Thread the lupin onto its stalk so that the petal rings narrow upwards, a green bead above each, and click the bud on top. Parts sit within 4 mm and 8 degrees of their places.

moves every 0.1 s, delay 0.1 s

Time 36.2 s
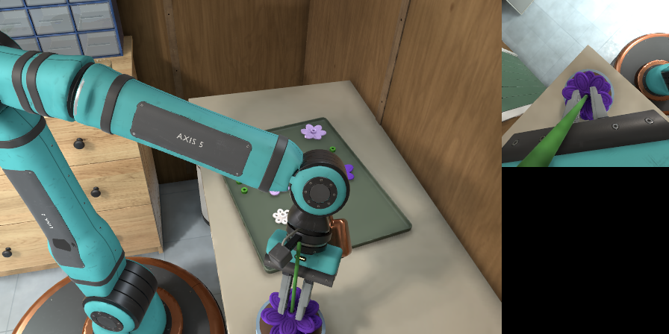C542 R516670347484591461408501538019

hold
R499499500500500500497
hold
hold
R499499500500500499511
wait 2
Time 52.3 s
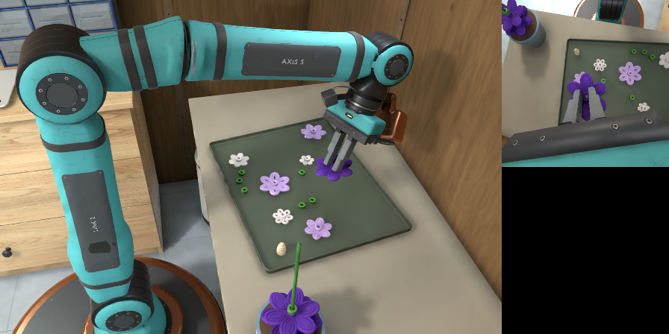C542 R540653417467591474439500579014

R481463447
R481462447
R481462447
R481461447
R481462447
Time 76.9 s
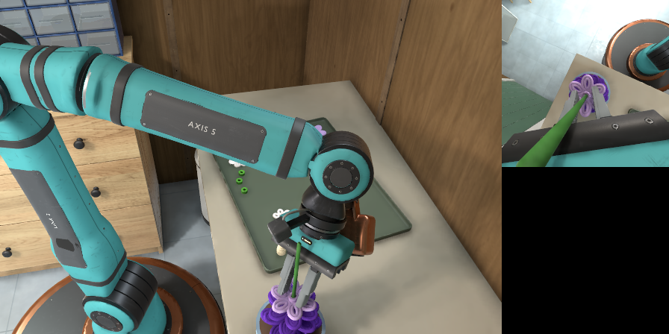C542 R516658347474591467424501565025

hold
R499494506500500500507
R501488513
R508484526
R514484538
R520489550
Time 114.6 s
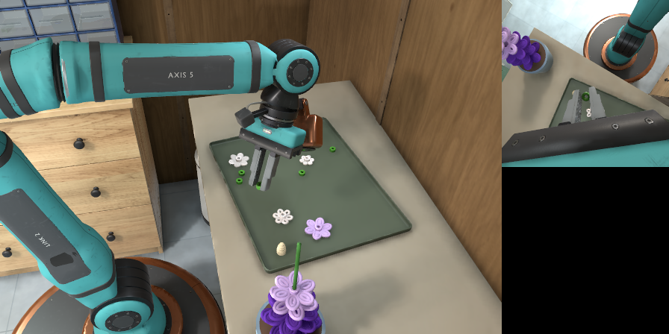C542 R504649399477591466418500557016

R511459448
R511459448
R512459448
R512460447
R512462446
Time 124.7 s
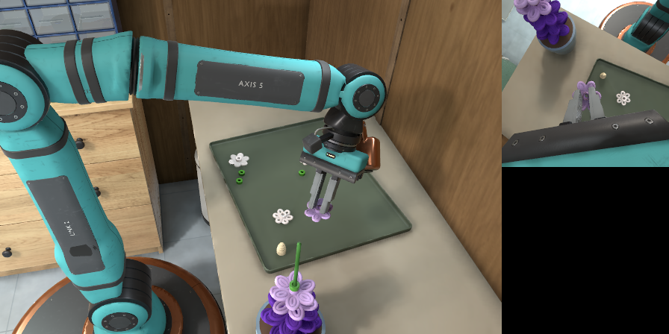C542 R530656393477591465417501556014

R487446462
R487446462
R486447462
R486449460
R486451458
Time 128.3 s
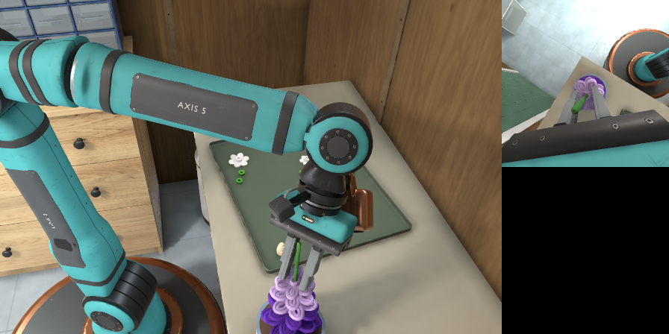C542 R516647347477591465417501556025

R499493506500500500507
R499488513
R504484527
R510484539
R512489552
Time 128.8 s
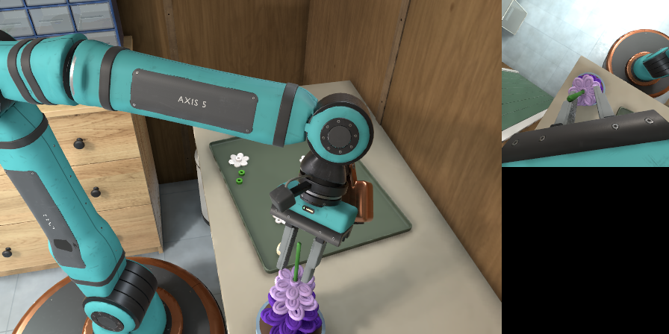C542 R517643352477591465417501556032

R510496560
R500507563
R492517563
R484524560
R480529558501500500497
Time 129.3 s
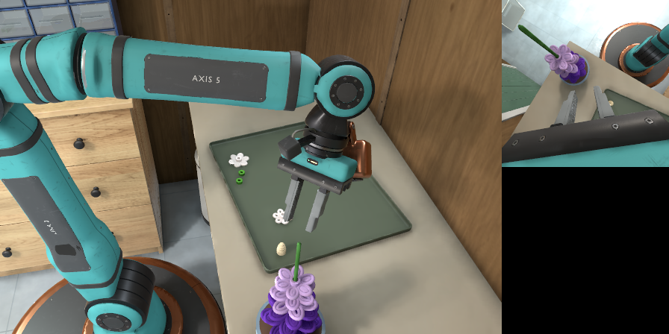C542 R518645377477590464417501556032

R478531556501501500496
R477532556
R477532556501501500497
R477532556
R478532556501500500500
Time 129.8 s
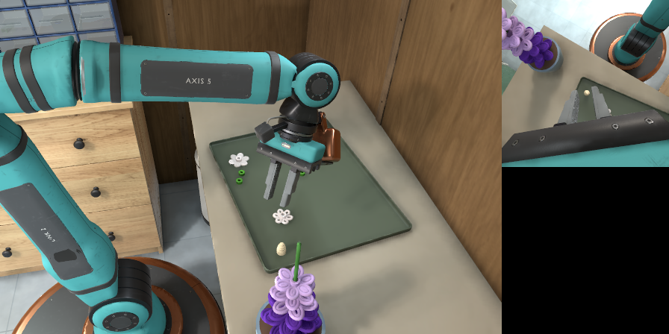C542 R510658401477590464418501557025

R478532556
R478532556
R478532556
R478532556
R478532556
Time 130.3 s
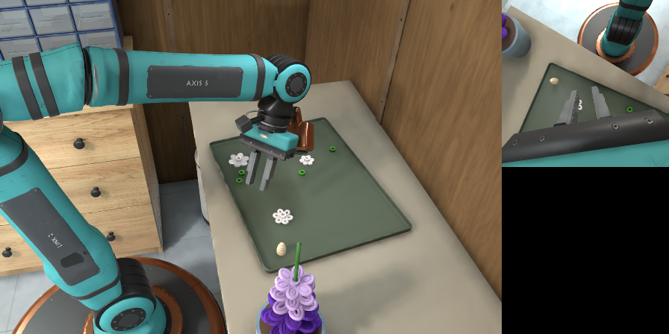C542 R501672425477590464417501556025

R478531554
R479529550
R483523540
R488516528
R494508515
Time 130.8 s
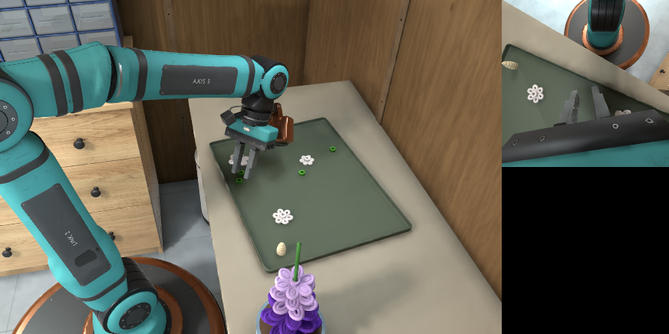C542 R493684446477590464417501556025

R497503507
hold
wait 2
R499499499
hold
hold
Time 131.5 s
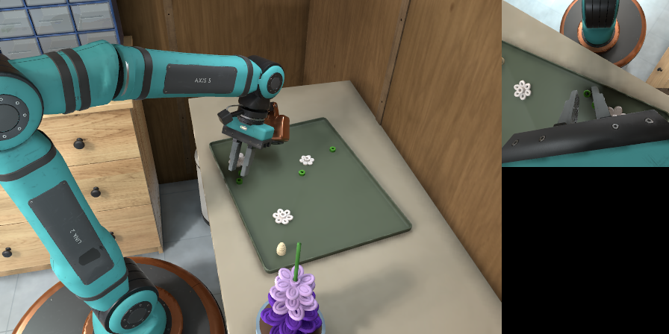C542 R492685449477591465418501557025

R500499498
hold
hold
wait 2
R499505499500500500497
R498511499500500500496
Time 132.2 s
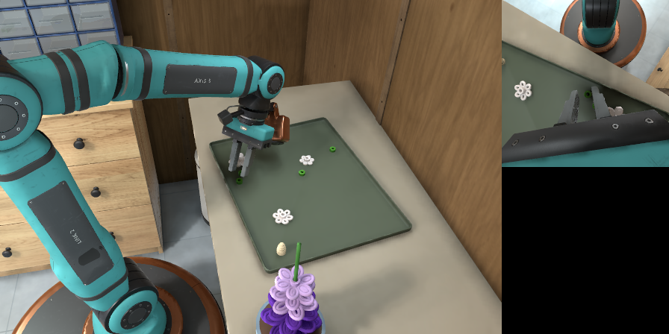C542 R492685448477591465418501557025

R498516499
R498517499
R499514499
R499511500
hold
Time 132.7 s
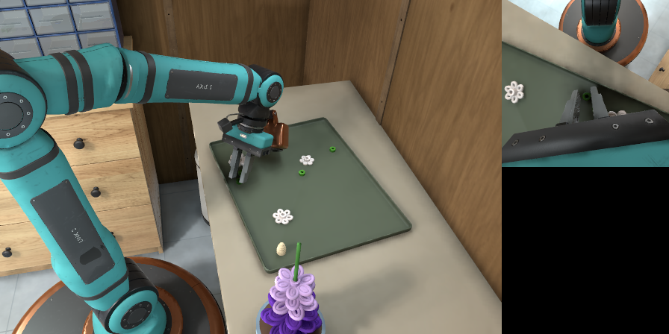C542 R491692448477591465418501557021

hold
R499500499
R499499499500500500497
hold
R500499499500500500497
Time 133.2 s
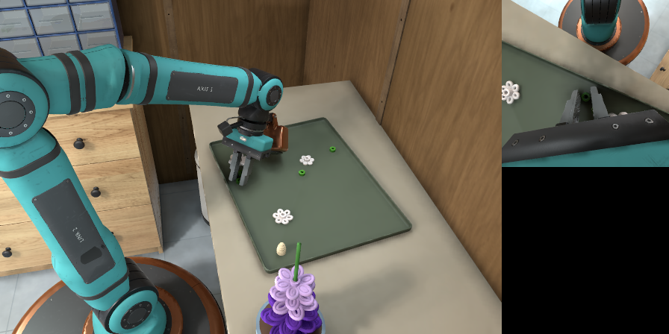C542 R491693448477591465418501557018

hold
R500499500500500499497
R499499500
hold
R499499499500500500496
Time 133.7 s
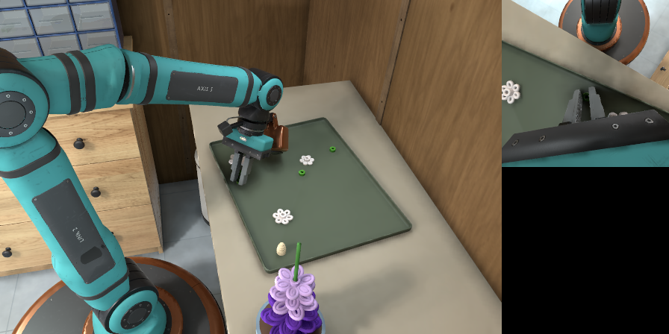C542 R491693448477591465418501557015

R499499499500500500509
hold
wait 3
R500489500
R500477498
R502463492500499500500
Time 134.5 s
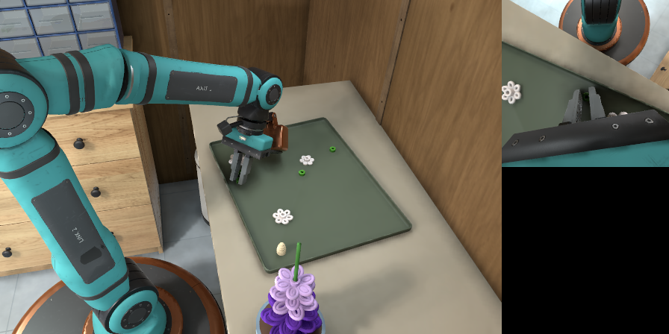C542 R491690448477591465418501557015

R503455482
R507454468500498500500
R509456456500497500500
R512459447500496500500
R513460444499496500500
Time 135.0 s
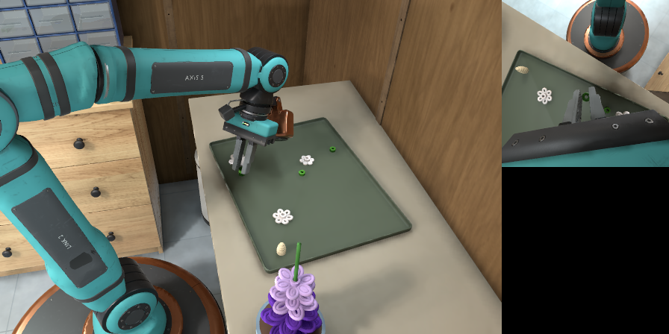C542 R495672435478591465416501554015

R513459443499496500500
R513459443499495500500
R513458443499495500500
R513459443499495500500
R513459443499496500500
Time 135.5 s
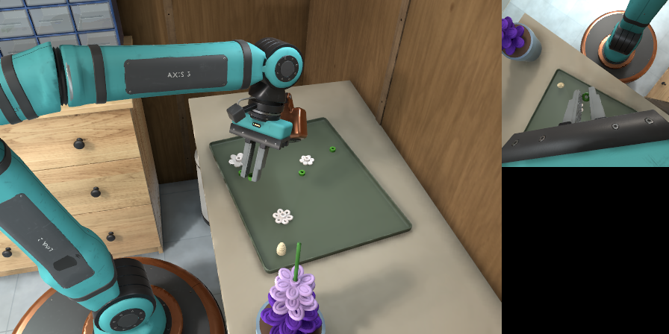C542 R500655411480591464413500549015

R513459442499496499500
R513459442499496499500
R514459442498495499500
R514459443498495500500
R513459443498495500500
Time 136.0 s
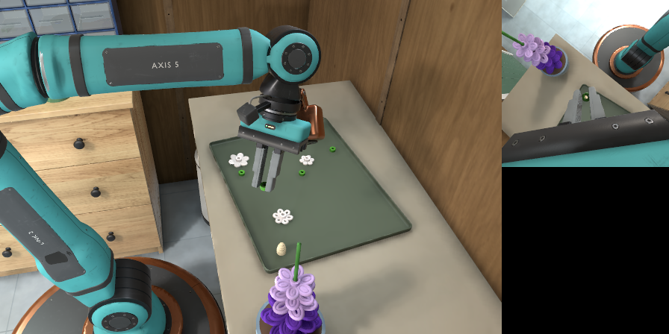C542 R506638387483591463410501543015

R513459442499496500500
R513461441499496500500
R514465441
R514470443499498500500
R511477454
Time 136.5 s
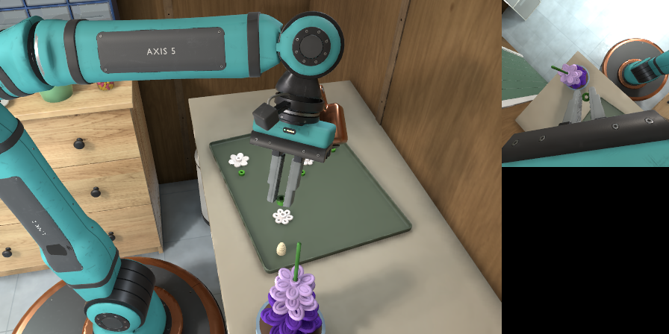C542 R512622363484591462408501539015

R508485466499499500500
R503492481
hold
R500499497
hold
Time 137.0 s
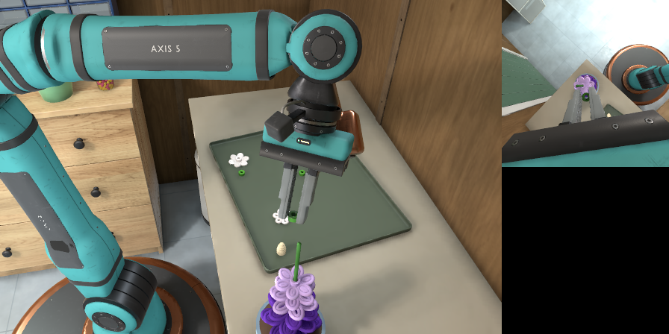C542 R514618354485591461408501538015

hold
hold
hold
R499499501
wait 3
R501500491
R502502483
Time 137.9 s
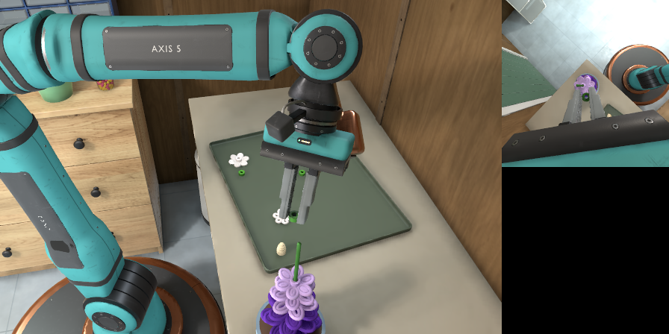C542 R514618354485591461408501538015

R503505478
R503508481
R501510488
R500513495
R499517499
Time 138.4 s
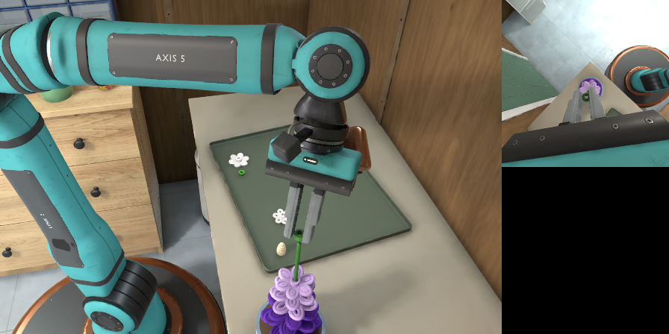C542 R516622347485591461408501538015

R499522500
R499533500
R498543500
R498545501
R499539501
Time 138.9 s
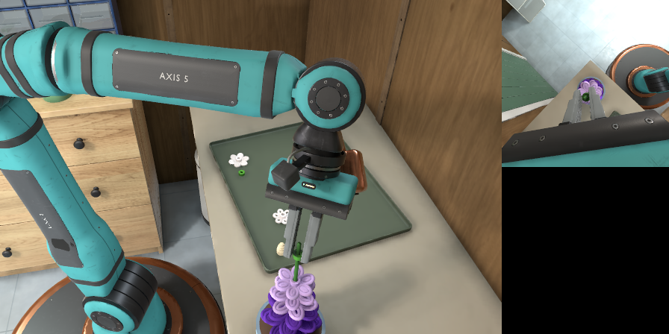C542 R516635346484591461408501539015

R499526501
R499516500
hold
R499502500500500500510
hold
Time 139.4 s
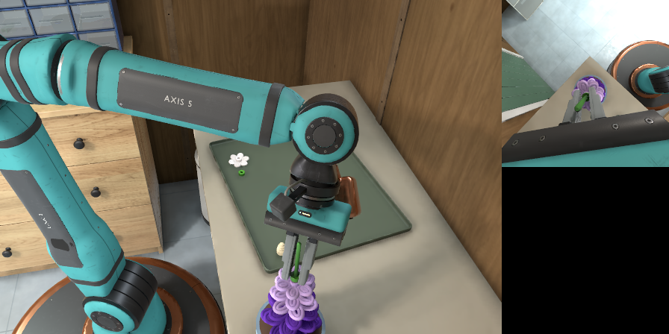C542 R516645346485591461408501538015

hold
hold
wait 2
R498494506500500500507
R497489514
R499484529
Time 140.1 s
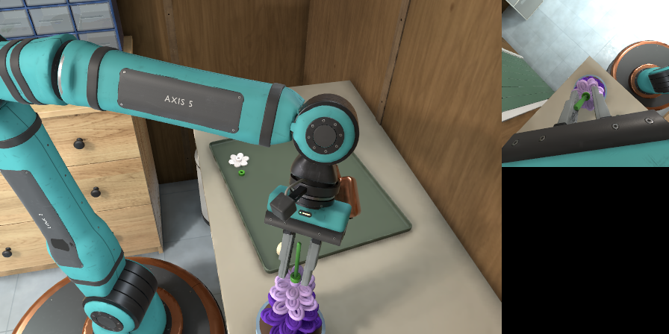C542 R516644348484591461408501538025

R502484543
R503488556
R501495563
R495506566
R490515566
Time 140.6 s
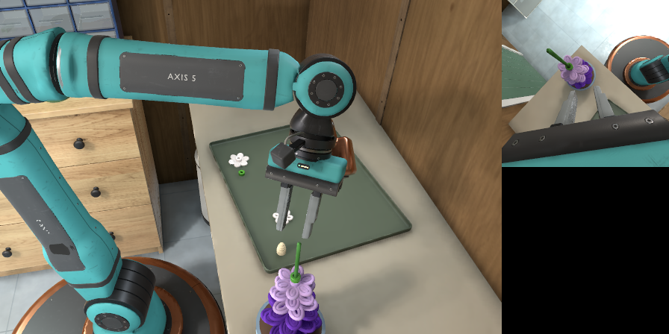C542 R516640371485590460408501538032

R485522564
R484526563501500499497
R483528561501500500496
R483529561
R483529561501500500497
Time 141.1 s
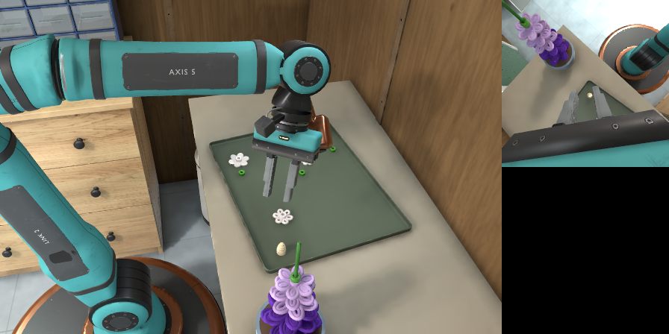C542 R510650397485590460407501538028

R482529562
R482529562
R482529562
R483529561
R483529561
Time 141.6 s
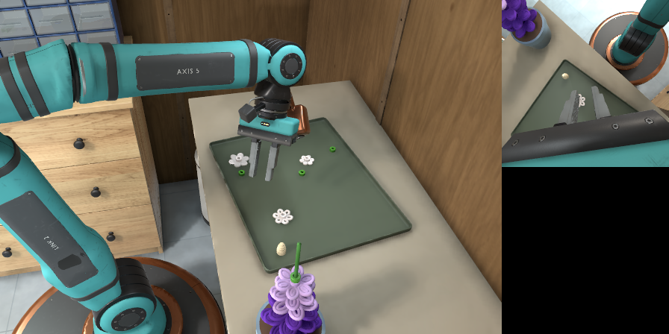C542 R503663423485590459407502538025

R483529561
R483529562
R482529562
R482529561
R483528559
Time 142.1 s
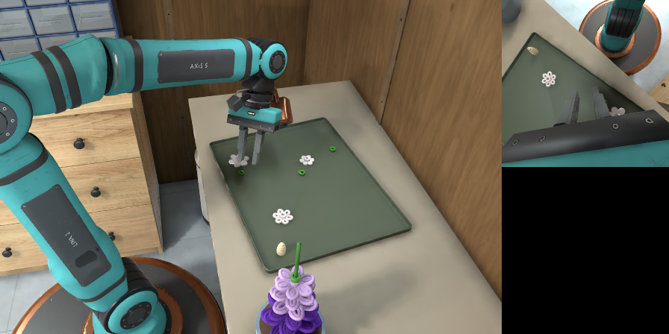C542 R496675449486590460407502538025

R485526555
R487521545
R491515532
R494508517
R497503507
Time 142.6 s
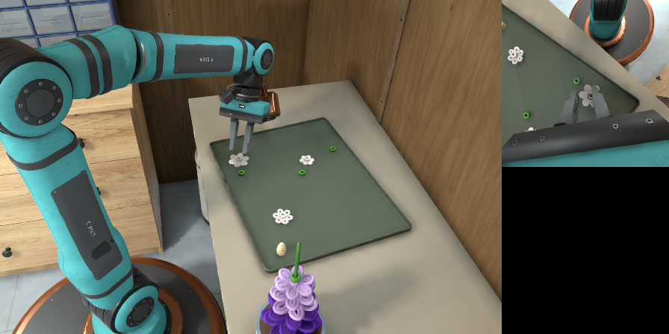C542 R491684467485590460407502538025

hold
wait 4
R500499498
hold
hold
R500499499
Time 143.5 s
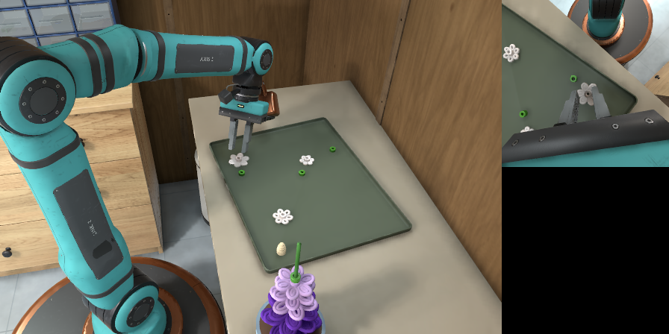C542 R491684468485591460408501538025

hold
hold
R499505499500500500497
R499511499500500500496
R498516499
R499516499
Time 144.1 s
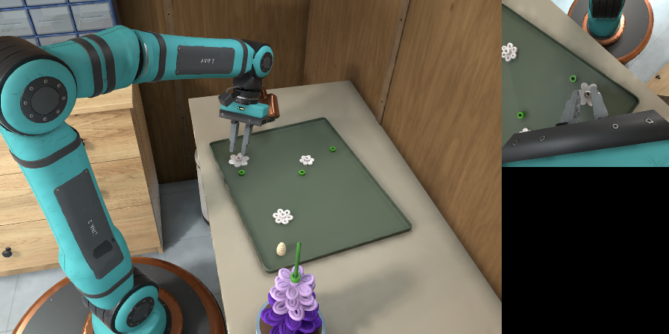C542 R491687467485591460408501538021

R499513499
R499510499
hold
R499502499
hold
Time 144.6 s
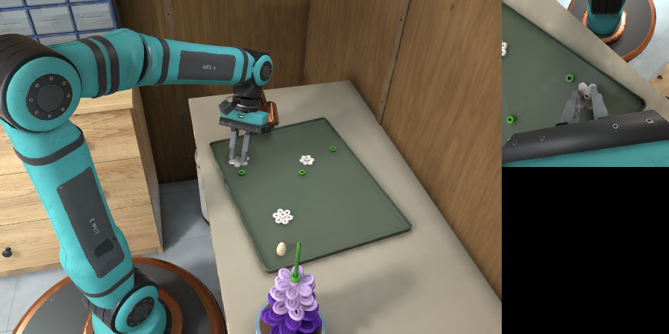C542 R491691467485591460408501538021

R500499500501500500497
hold
R500499499500500500497
R499499499
hold
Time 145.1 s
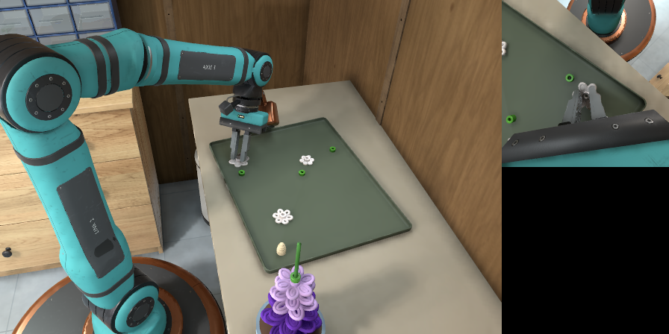C542 R491691467485591460408501538016

hold
hold
R500488499
R500476497
R502462489
R504455477
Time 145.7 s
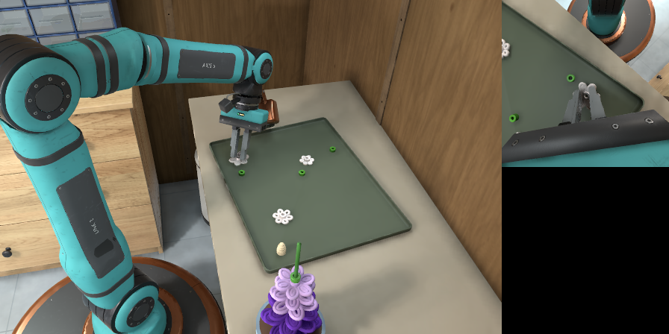C542 R491687467485591460408501538015

R507454461
R509458449
R511462442
R512463440500500500500
R512464439
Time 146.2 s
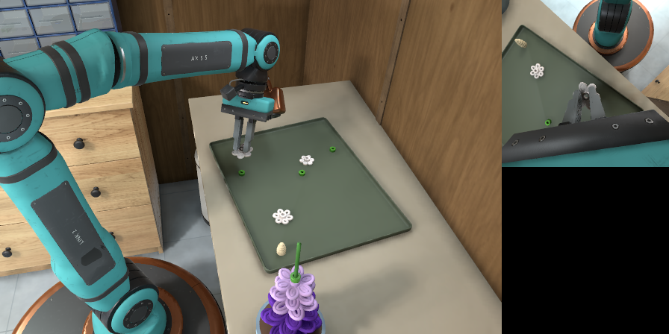C542 R495669449485591461408501538015

R512464439
R512464438
R512463439
R512463439
R512463439
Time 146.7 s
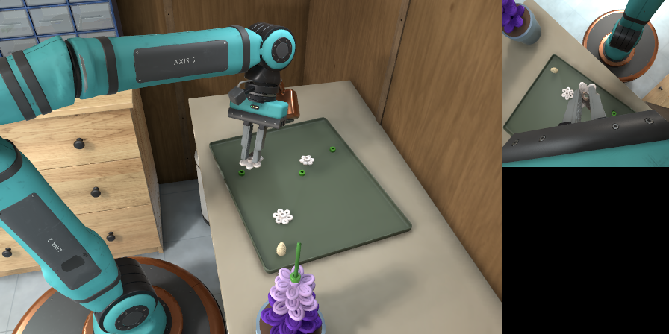C542 R500654424484591462408500538015

R512464439
R512464439
R512464439
R512463439
R512463439
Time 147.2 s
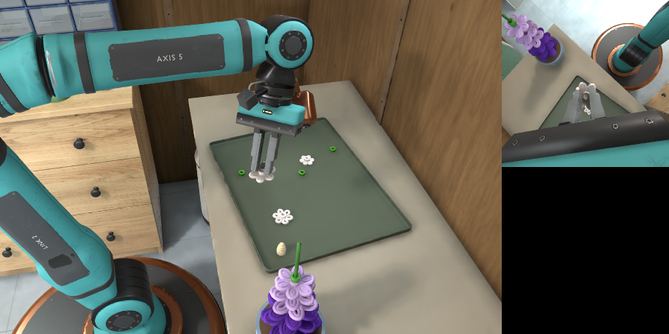C542 R506639398485591462408500538015

R512464439
R512465438
R513466438
R512468438
R511472441
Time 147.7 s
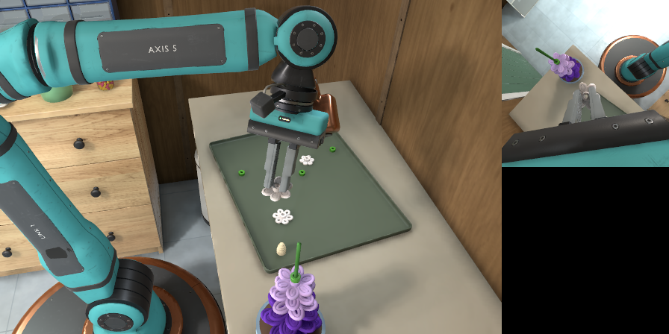C542 R511624372485591462408501538015

R509479452
R507486465
R504492480499500500497
R502496491499500500496
R500498498499500500509
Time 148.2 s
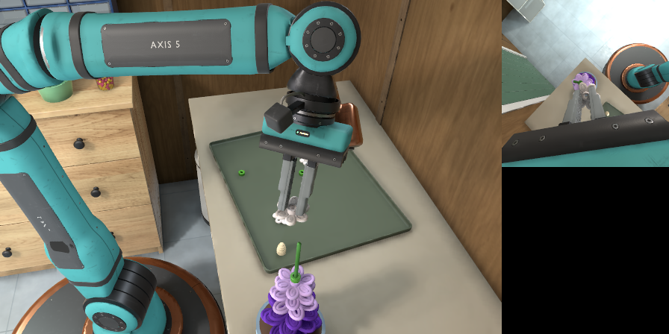C542 R514617355485591461408501538014

hold
hold
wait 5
R498499501
hold
hold
